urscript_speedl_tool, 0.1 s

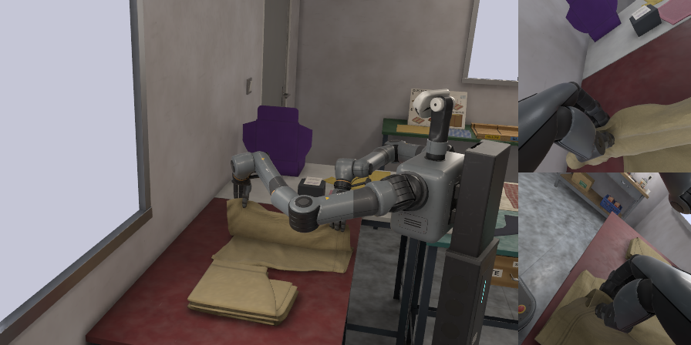R 326 792 1763, -1 100 0, -31 0 -95, 1, tips 17 41 122, 25 59 124, 6 58 124, -13 54 122. L -34 740 1837, 0 100 2, 7 2 -100, 0, tips 17 -38 122, 24 -54 124, 6 -56 125, -13 -49 121. Base. Camera 911, 1 32 95, 100 -3 0

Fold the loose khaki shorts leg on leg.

speedl(in_tool([0.009, 0.042, 0.059, 0.00, 0.00, 0.00]), a=5) # right
rq_move(255) # right
set_thumb([0.000, 0.000, 0.000]) # right
set_index([0.000, 0.000, 0.000]) # right
set_middle([0.000, 0.000, 0.000]) # right
set_ring([0.000, 0.000, 0.000]) # right
speedl(in_tool([-0.027, 0.095, 0.085, 0.12, 0.01, 0.20]), a=5) # left
rq_move(255) # left
set_thumb([0.000, 0.000, 0.000]) # left
set_index([0.000, 0.000, 0.000]) # left
set_middle([0.000, 0.000, 0.000]) # left
set_ring([0.000, 0.000, 0.000]) # left
set_base([0.000, 0.000, 0.01])
